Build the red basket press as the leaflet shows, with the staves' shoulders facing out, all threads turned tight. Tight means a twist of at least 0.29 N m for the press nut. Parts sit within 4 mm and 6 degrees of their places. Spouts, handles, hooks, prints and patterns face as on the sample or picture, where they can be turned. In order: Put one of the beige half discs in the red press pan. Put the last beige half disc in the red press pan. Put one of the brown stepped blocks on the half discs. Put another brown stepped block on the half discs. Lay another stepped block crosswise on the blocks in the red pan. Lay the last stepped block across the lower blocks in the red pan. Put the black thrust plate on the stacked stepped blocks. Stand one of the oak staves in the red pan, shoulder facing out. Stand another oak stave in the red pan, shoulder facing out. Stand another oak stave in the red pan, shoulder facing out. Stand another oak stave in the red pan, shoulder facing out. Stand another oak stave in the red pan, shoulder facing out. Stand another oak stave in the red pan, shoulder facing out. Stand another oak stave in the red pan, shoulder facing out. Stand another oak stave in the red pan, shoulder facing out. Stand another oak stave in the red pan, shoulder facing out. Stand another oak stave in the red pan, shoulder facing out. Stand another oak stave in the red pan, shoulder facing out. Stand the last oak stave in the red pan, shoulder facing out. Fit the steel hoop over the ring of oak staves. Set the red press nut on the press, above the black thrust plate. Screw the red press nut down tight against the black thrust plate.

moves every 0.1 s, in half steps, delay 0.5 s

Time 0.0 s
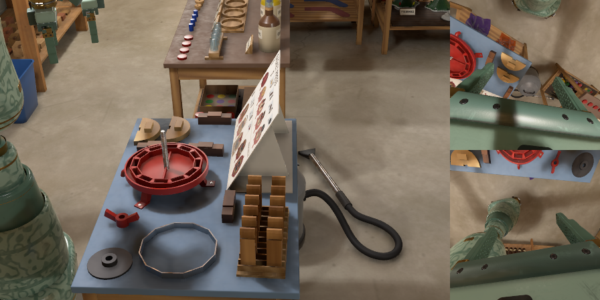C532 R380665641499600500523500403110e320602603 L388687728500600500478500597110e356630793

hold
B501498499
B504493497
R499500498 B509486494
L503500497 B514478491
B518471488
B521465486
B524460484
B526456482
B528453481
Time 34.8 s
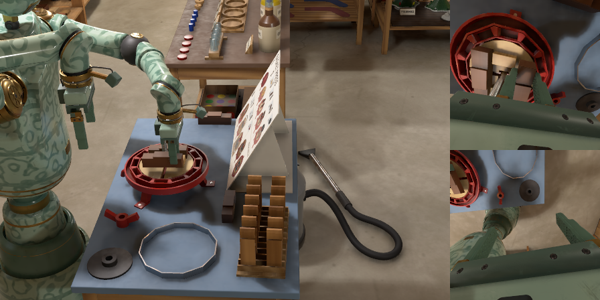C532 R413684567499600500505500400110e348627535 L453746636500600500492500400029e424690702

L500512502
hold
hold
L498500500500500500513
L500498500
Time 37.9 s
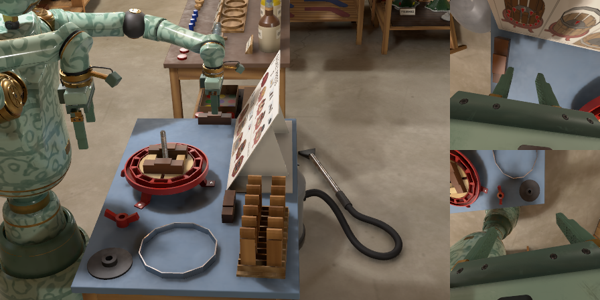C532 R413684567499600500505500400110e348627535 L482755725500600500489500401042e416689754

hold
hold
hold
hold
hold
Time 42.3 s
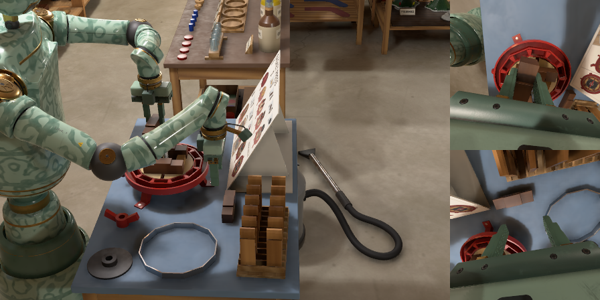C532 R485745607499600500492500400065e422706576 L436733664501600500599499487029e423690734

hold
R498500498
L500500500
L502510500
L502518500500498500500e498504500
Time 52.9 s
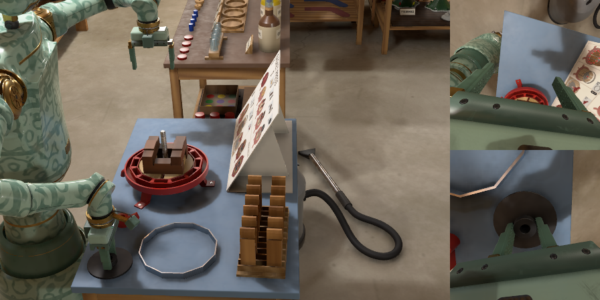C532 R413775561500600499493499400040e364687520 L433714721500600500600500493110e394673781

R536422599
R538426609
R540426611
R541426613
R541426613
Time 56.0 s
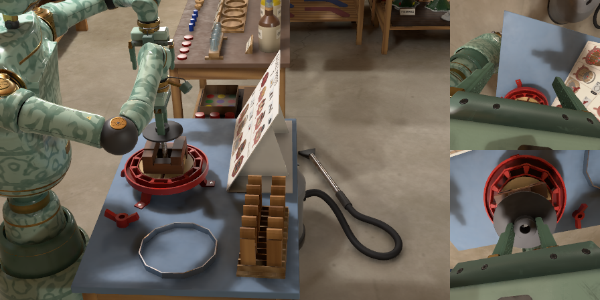C532 R445731647501600498493498400040e428692580 L433714721500600500600500493110e394673781

R498504498
hold
hold
hold
hold
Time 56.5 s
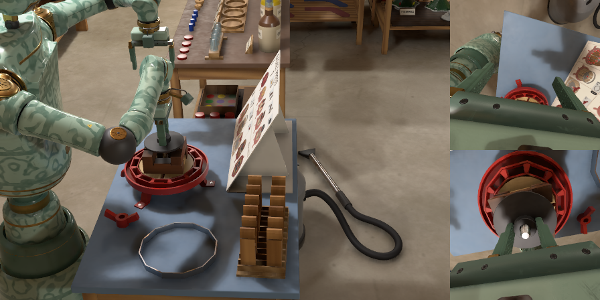C532 R445739647501600498494498400040e426699580 L433714721500600500600500493110e394673781

hold
R498496500
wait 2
R498498500500500500512
hold
R498496500
R498494500
R498480500e504490499
R500464498e508478499
R501462496
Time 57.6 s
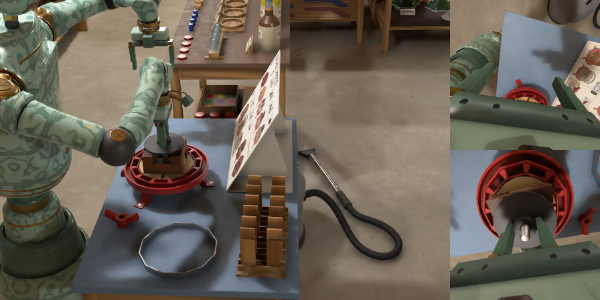C532 R445740647501600498493498400040e425700580 L433714721500600500600500493110e394673781

R511470492
R539484476500502498500
R568494457501502494500
R593502438501502492500e489520480
R606504430500502488472e490526485
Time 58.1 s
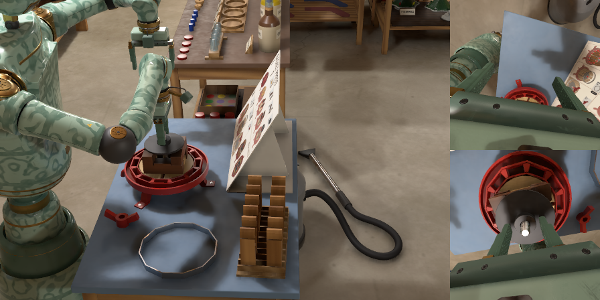C532 R445736647501600498493498400052e426697580 L433714721500600500600500493110e394673781

R614502427498502486500e491522495
R614502427498502486500e494518503
R613502425498502486500e498514512
R614504425498502486500
R614502427498502486500
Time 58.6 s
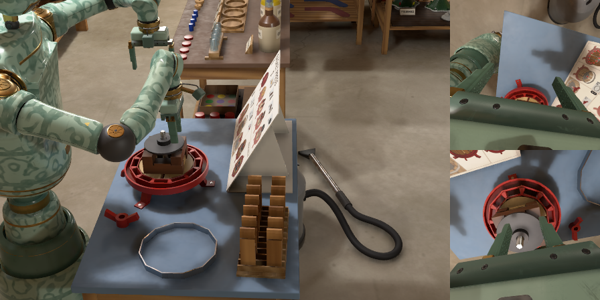C532 R458732639504600499492499400052e426696576 L433714721500600500600500493110e394673781

R610502430498502486500
R596508440498502488500
R576514453
R544520473499500494500
R520524489
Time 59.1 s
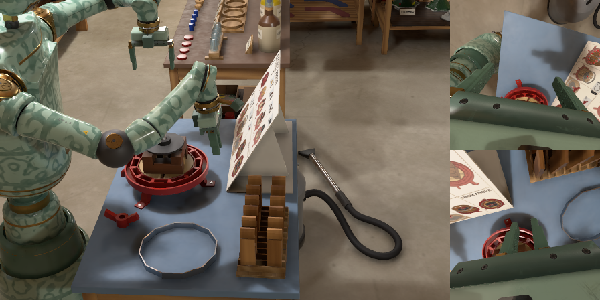C532 R487733620513599498491499400024e425699578 L433714721500600500600500493110e394673781

R506518497
R502506500
R500500500
hold
R498502500
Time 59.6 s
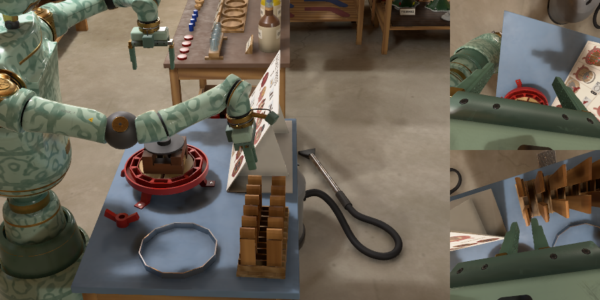C532 R508736607519598497489499401024e429692587 L433714721500600500600500493110e394673781

R498512498
R496526499
R496538499
R498540500
R500532500
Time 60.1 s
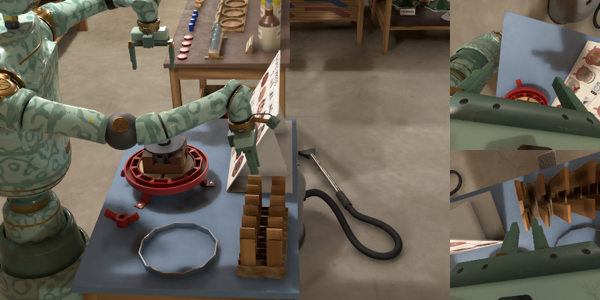C532 R509739606520598496490499401024e429693587 L433714721500600500600500493110e394673781

R500522500
R498512500
R498504500498500500476
hold
R500498500500500500500
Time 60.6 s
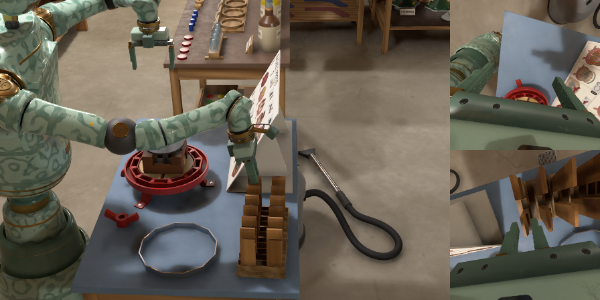C532 R508747606520598496489498401024e428696587 L433714721500600500600500493110e394673781

hold
R498494500
R498474500
R496448501500498500500
R491410508500484500500
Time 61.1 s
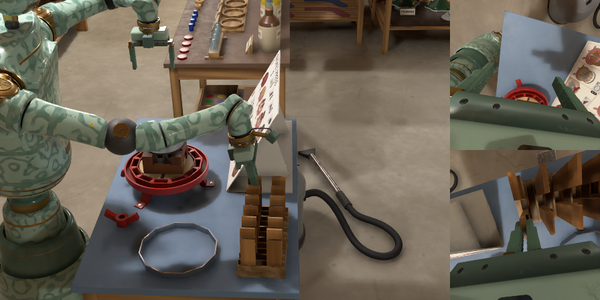C532 R508749606520598496490498401008e428697588 L433714721500600500600500493110e394673781

R484384517500464500500
R478378526500434500500
R475388536500410500500
R470408555498398500500
R464430577498394500500
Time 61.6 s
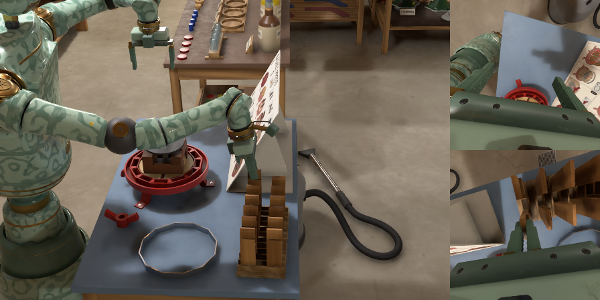C532 R508742606520598496491498400008e428696587 L433714721500600500600500493110e394673781

R461464595500394500500
R460494604500396502500
R458510604500396502500
R454516603500396500500
R447518598500396500500
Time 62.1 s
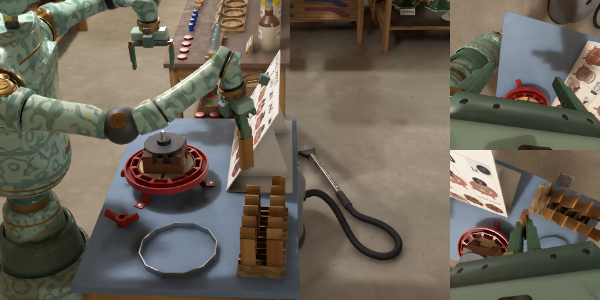C532 R502715616518598510557498418008e429687585 L433714721500600500600500493110e394673781

R438520591500396500500
R428520582500396500500
R419520574500396500500e496508527
R411520563500396500500e499500504
R405518552500398500500e504494497
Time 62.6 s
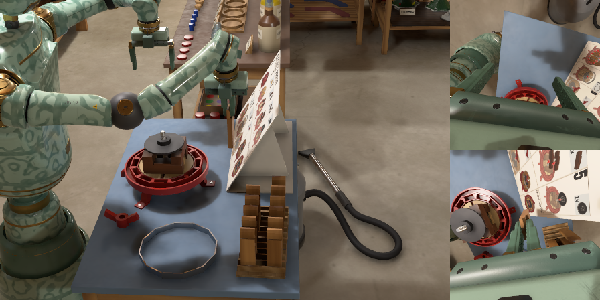C532 R491715643501598519600500498008e431686599 L433714721500600500600500493110e394673781

R396518547500402502500e501496496
R394520545500410502500e502496498
R402522536500436502500e499504496
R421524523500466502500
R450526502500488502500
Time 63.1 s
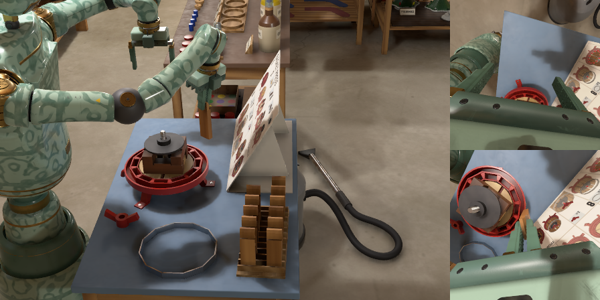C532 R472721662485598511561501579008e429688609 L433714721500600500600500493110e394673781

R478524487
R494516487
hold
hold
hold
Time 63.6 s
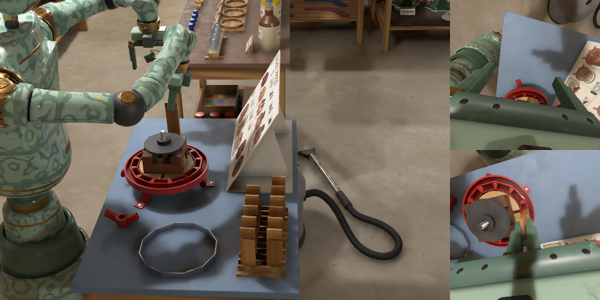C532 R448727672480598500507501600008e429689608 L433714721500600500600500493110e394673781

R500506498
R500514498
R498520498
R498520500
R500522500
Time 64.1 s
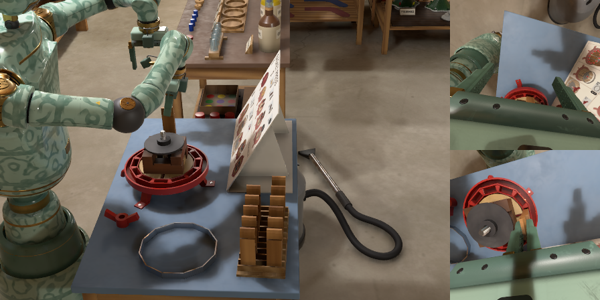C532 R447729670480598500507501600008e429692605 L433714721500600500600500493110e394673781

R500524500
R500520498
R500514498
hold
R500502500
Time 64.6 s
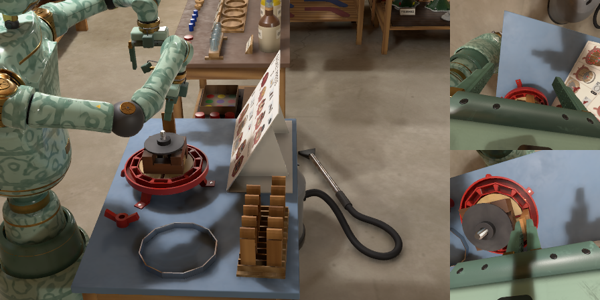C532 R446734670479598500507501600008e428695605 L433714721500600500600500493110e394673781

hold
hold
R500500500500500500516
hold
R500498500
R498492500
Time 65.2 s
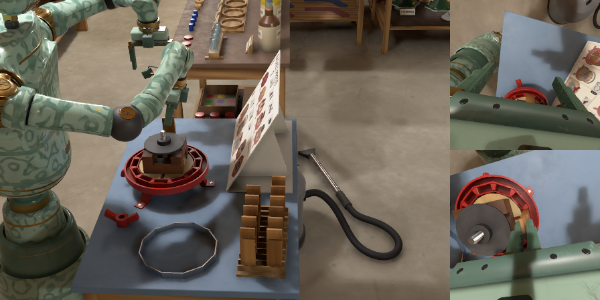C532 R446738669479598500507501600008e427698605 L433714721500600500600500493110e394673781

R498474500
R498456498
R500452498
R505460491500500498500
R525478468499500496500
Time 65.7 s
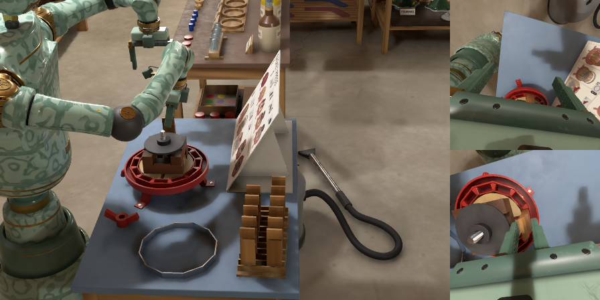C532 R447737670479598500507501600024e427698605 L433714721500600500600500493110e394673781

R547494440501500494500e502506461
R571506412500500488500e500508439
R584510395497502482500e499504429
R589510388496502478500
R589510388498502478500
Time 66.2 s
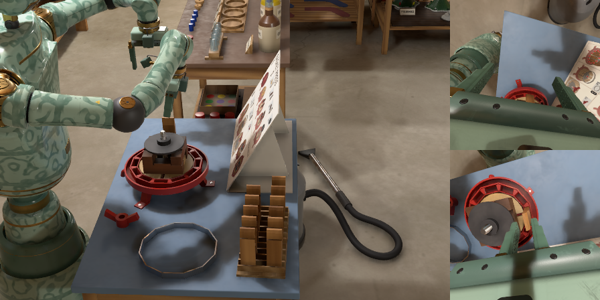C532 R447728668480598500507501600024e429691604 L433714721500600500600500493110e394673781

R591508388498502478500
R593508388496502478500
R591510388496502478500
R591510388496502478500
R591508388496502476500
